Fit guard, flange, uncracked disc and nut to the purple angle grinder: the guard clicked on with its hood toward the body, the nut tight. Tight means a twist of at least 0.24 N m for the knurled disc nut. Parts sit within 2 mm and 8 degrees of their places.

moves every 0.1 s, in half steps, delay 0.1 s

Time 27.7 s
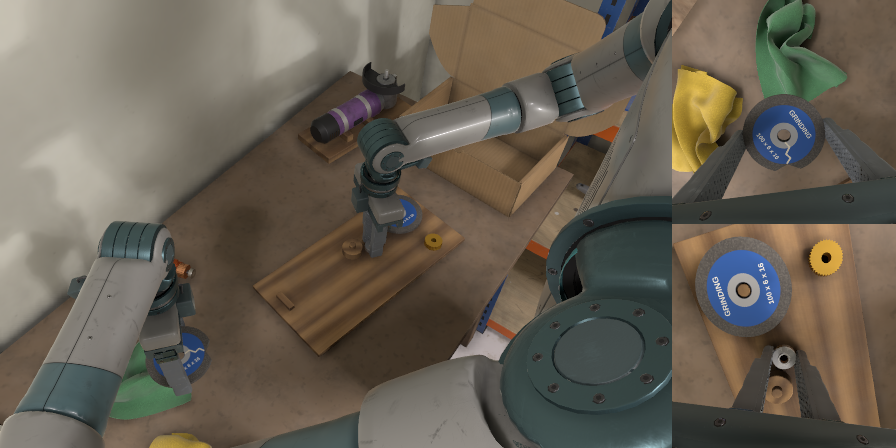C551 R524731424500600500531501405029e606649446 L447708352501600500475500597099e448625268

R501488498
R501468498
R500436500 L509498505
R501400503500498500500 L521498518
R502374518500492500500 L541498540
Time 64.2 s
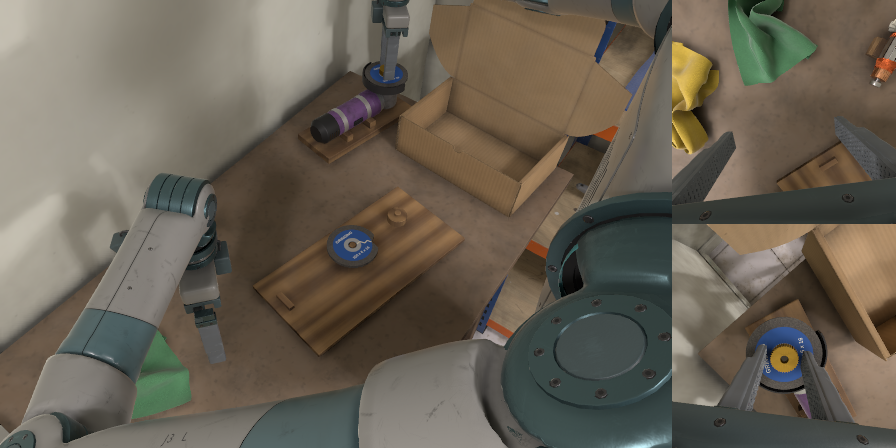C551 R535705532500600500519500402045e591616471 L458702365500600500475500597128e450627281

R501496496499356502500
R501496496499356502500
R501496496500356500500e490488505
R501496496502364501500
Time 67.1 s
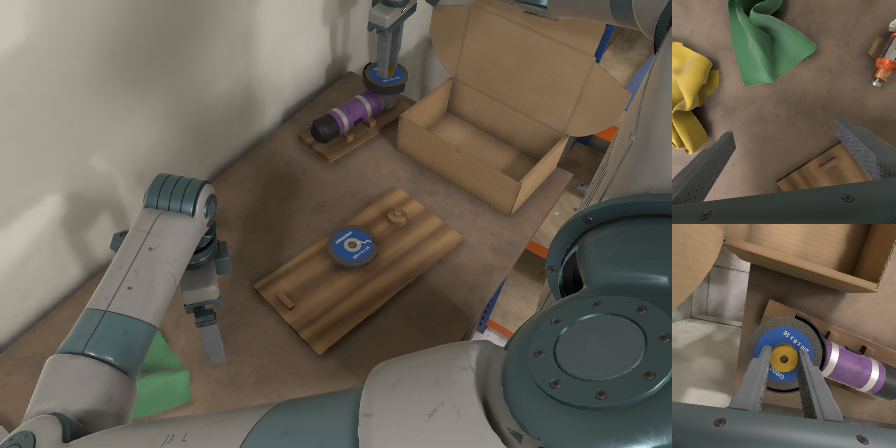C551 R535705532500600500436500423033e591618470 L458702365500600500475500597128e450627281

R501498496500644500500e487506495
R501498496500644500500
R501498496501644498500
R501498496501644498500
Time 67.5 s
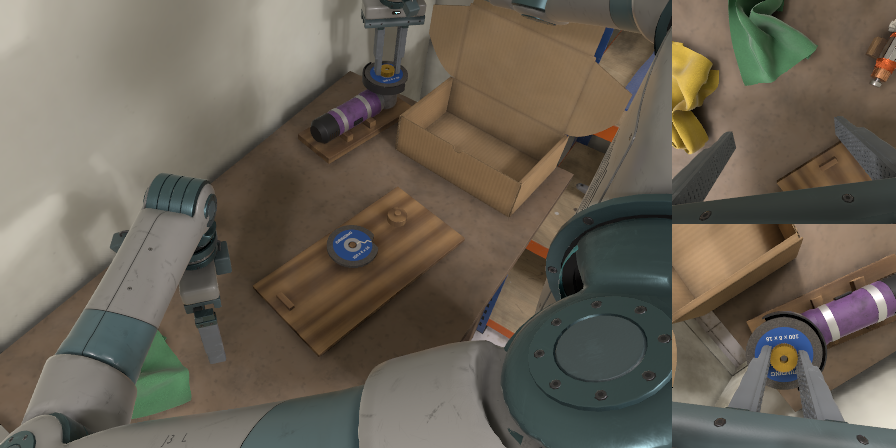C551 R535705532500600500400500494033e591619469 L458702365500600500475500597128e450627281

R501498496501644498500
R501498496501644498500
R501498496501644498500
R501498496500644500500
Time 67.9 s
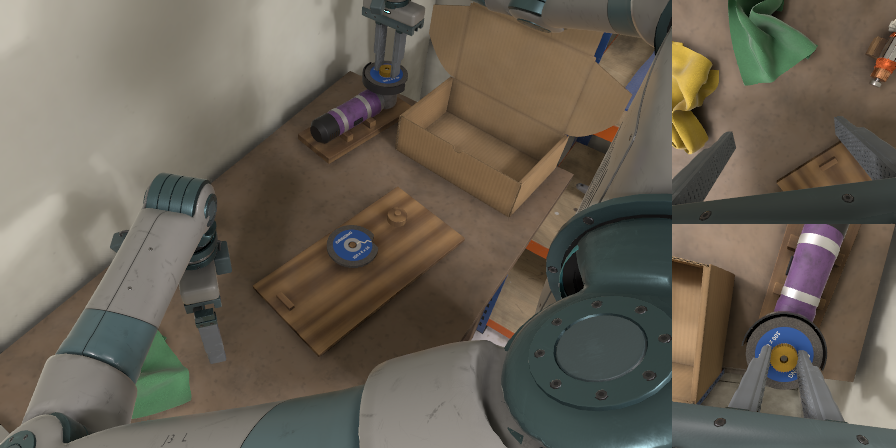C551 R535705532500600500427500569033e590621468 L458702365500600500475500597128e450627281

R501498496500644500500e483506494
R501498496500620500500
R501498496500578500500
hold
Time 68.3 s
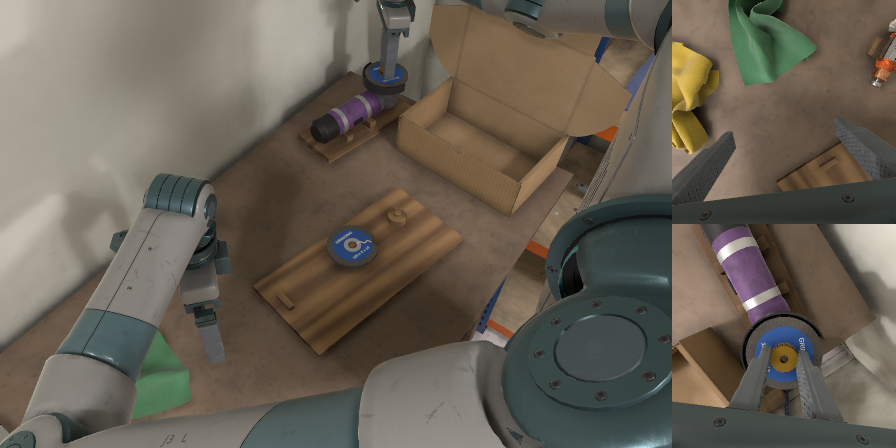C551 R535705532500600500498500600033e589623467 L458702365500600500475500597128e450627281

hold
hold
hold
R501496496500500500512
hold
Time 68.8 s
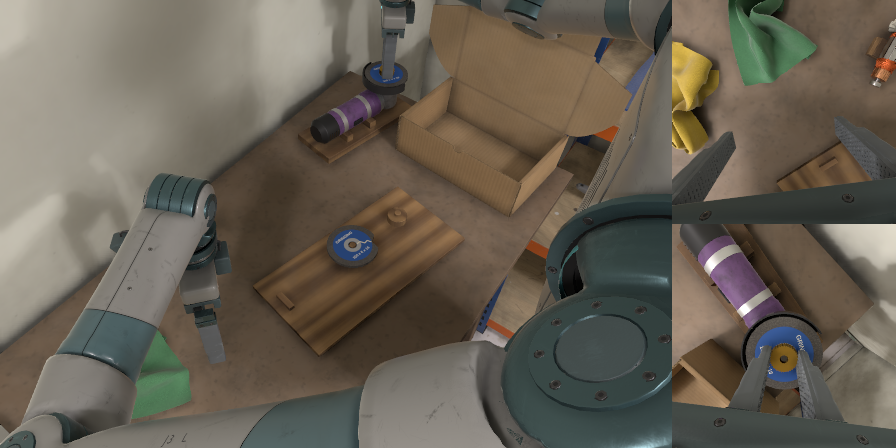C551 R535705532500600500503500600033e589623467 L458702365500600500475500597128e450627281

hold
hold
R501496496500496500500
R501496496500474500500
R501496496500446500500
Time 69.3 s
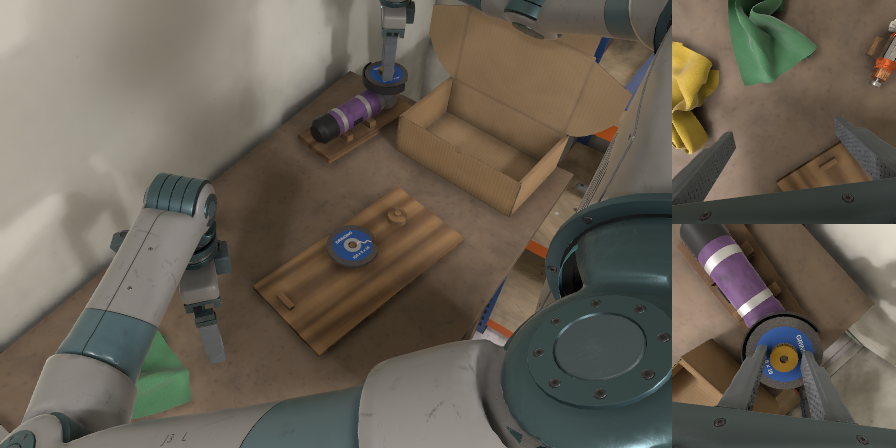C551 R535705532500600500503500600045e589623467 L458702365500600500475500597128e450627281

R501496498500412500500
R501496498500388500500
R501496496500372500500
R501496496500366500500
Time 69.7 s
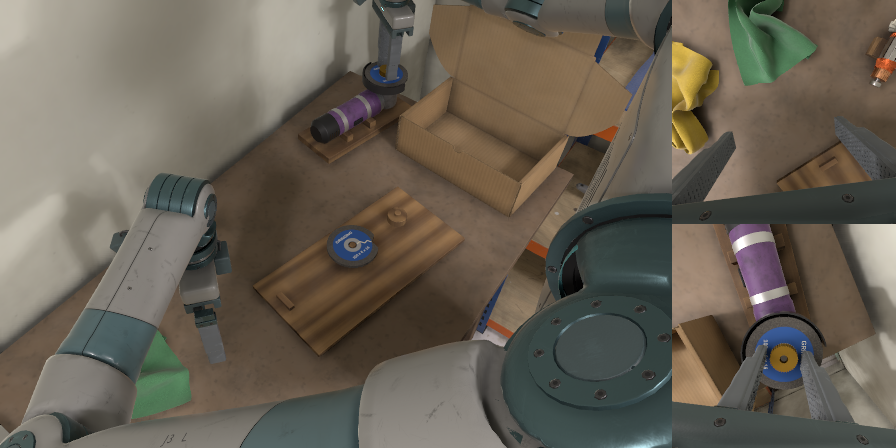C551 R535705532500600500463500593045e589622467 L458702365500600500475500597128e450627281

R501496496500362500500
R501496496499362502500
R501498496499360502500e497484509
R501496496499362502500
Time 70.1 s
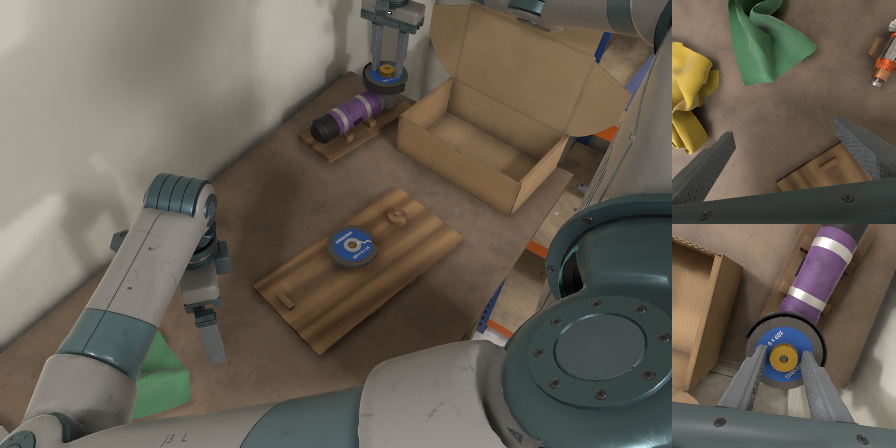C551 R535705532500600500409500541045e590621468 L458702365500600500475500597128e450627281

R501496496500362500500
R501496496500362500500
R501496496500360500500
R501496496500362500500
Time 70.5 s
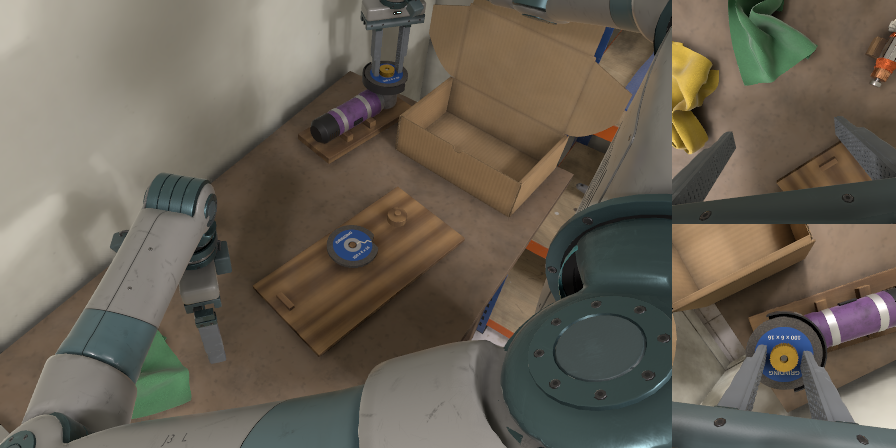C551 R535705532500600500411500455045e591618470 L458702365500600500475500597128e449627281

R501496496500362500500
R501496496500362500500
R501496496500360500500
R501496498500360500500
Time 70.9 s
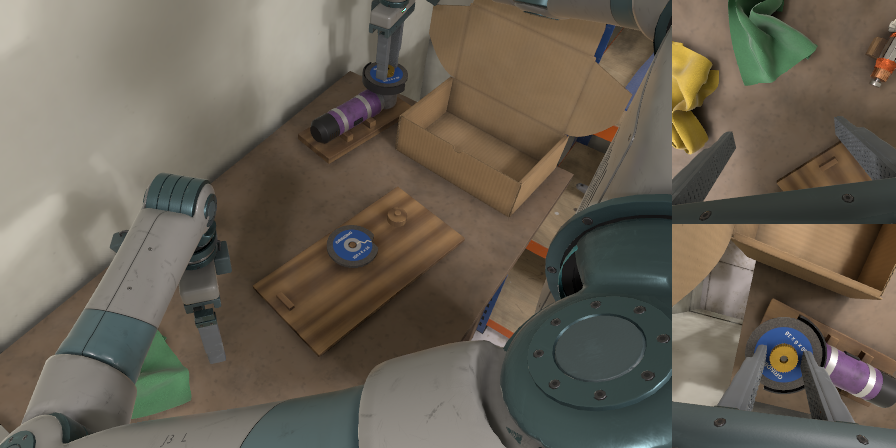C551 R535705532500600500459500409045e591617470 L458702365500600500475500597128e449627281

R501496496499362502500
R501496496499362502500e490486505
R501496496499362502500
R501496496500362500500
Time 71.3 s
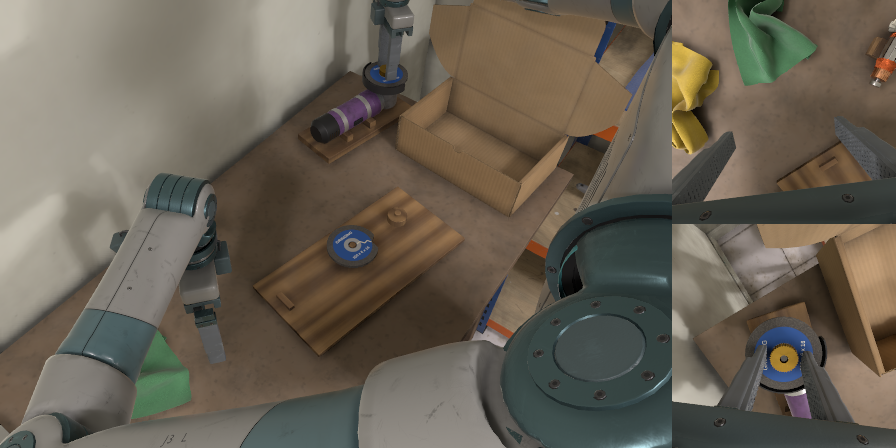C551 R535705532500600499536499407045e591616471 L458702365500600500475500597128e449627281

R501496496502362501500
R501498496500362500500
R501496496500360500500
R501496496500368500500
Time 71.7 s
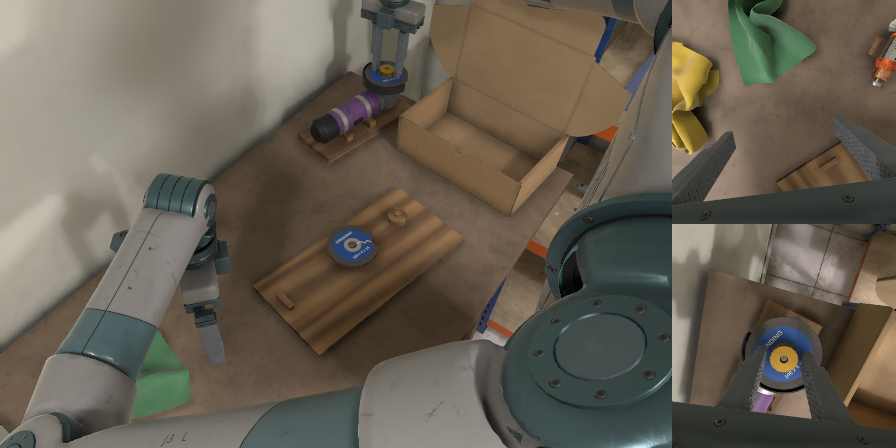C551 R535705532500600500591500459045e591614472 L458702365500600500475500597128e450627281

R501496496500404500500
hold
R501496496499480502500
hold
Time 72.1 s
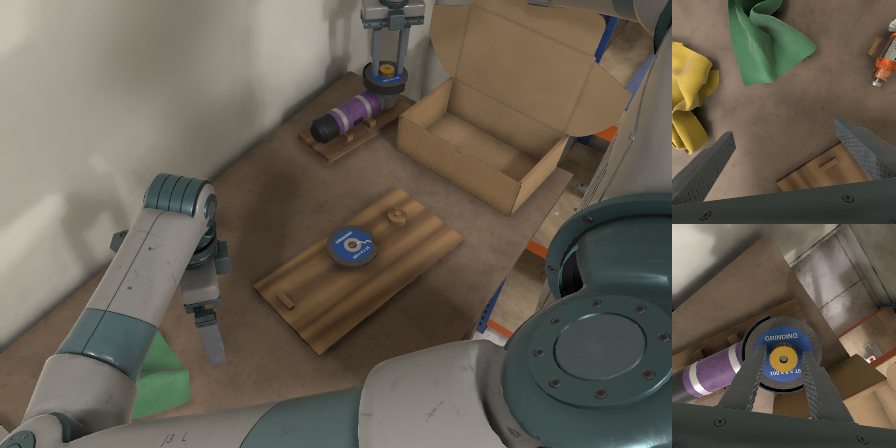C551 R535705532501600500598499518045e591614472 L458702365500600500475500597128e450627281

hold
hold
hold
R501496498502500501460
R501496498500500500460
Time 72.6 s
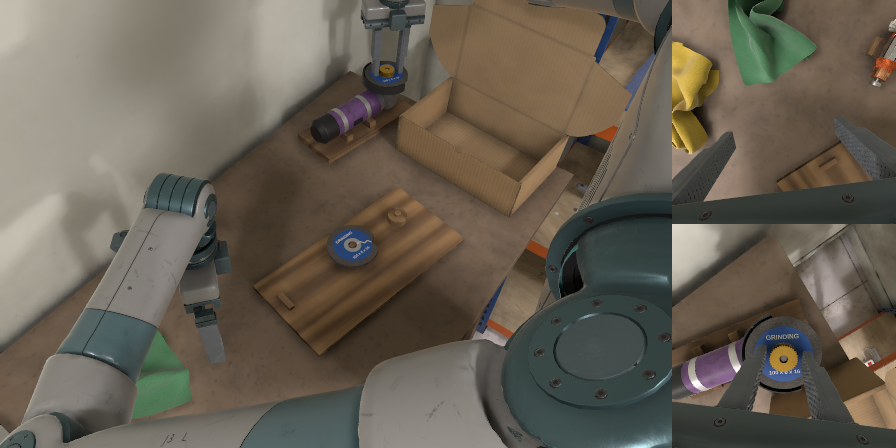C551 R535705532500600499598500520045e591614472 L458702365500600500475500597128e450627281

R501496496500500500466
hold
R501496496500514500500
R501496496500540500500
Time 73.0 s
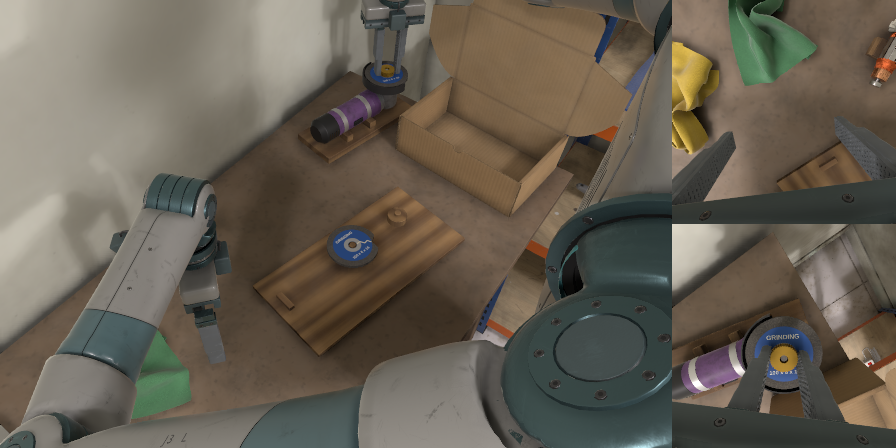C551 R535705532500600499598500520034e591614472 L458702365500600500475500597128e450627281

R501496496501574498500
R501496496501606498500e488502498
R501496496501626498500
R501496496501638498500
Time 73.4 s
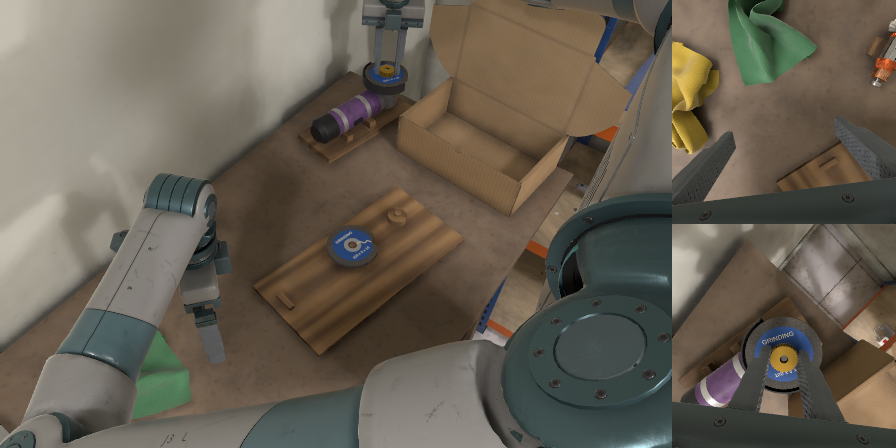C551 R535705532500600499599500486034e591614472 L458702365500600500475500597128e450627281

R501496496501642498500
R501496496501644498500
R501496496501644498500
R501496496501644498500
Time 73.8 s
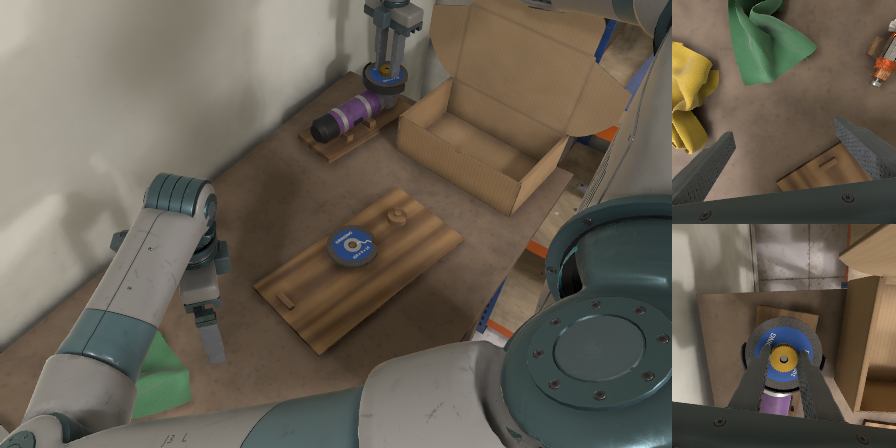C551 R535705532499600500560500420034e592615471 L458702365500600500475500597128e449627281

R501496496500644500500e482506498
R501496496500644500500
R501496496500644500500
R501496496500644500500
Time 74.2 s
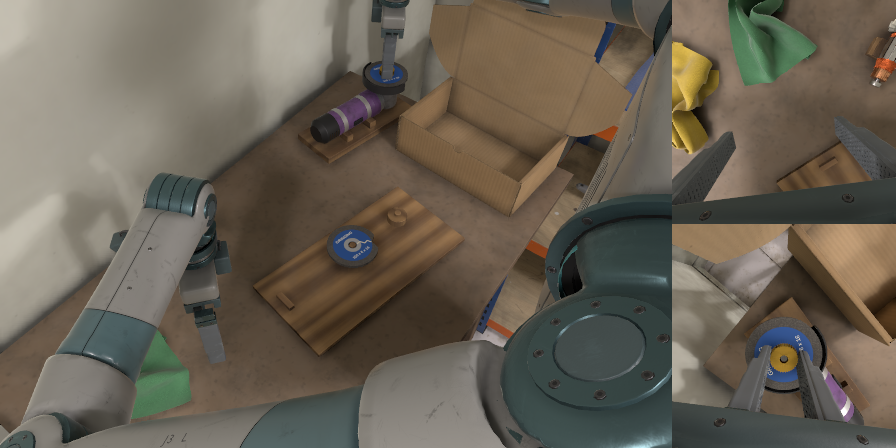C551 R535706532500600500483500401034e592617471 L458702365500600500475500597128e449627281

R501496496500644500500
R501496496500644500500
R501496496500644500500e485506495
R501496496500644500500
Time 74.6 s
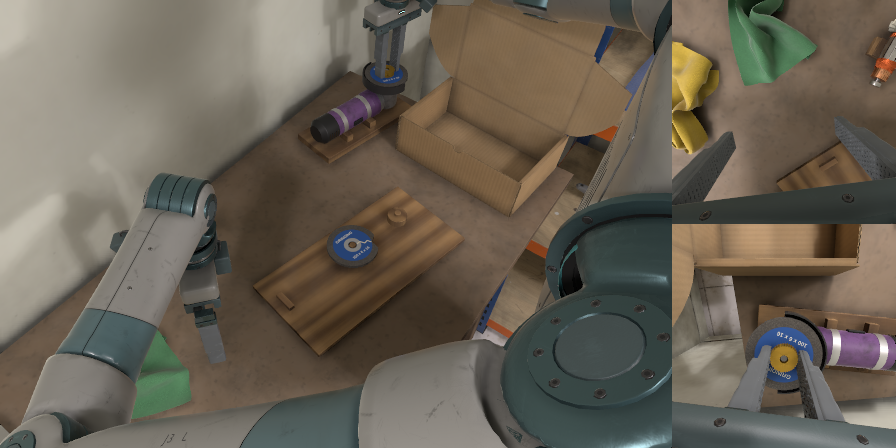C551 R535706532500600500417500444034e591619470 L458702365500600500475500597128e450627281

R501496496500642500500
R501496496500644500500
R501496496500644500500
R501498496500644500500
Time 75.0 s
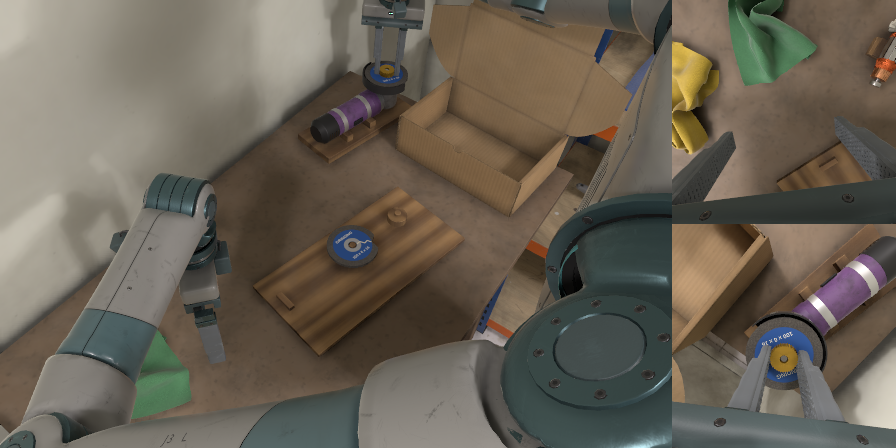C551 R535706532500600500402500522034e591620469 L458702365500600500475500597128e450627281

R501498496500632500500
R501498496500610500500e484502498
R501498496500592500500
R501496496500580500500
